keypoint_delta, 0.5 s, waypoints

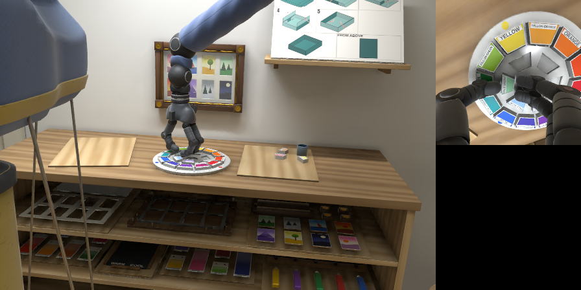R -112 439 1364, 2 100 0, 80 -1 -61, 24, tips 0 -24 159, 15 23 160, -15 22 160. Base. Camera 1263, 1 29 96, 100 -3 0

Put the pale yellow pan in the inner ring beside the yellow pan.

R513480499497500508503500495t500497500i500503500m500503500 B500500500
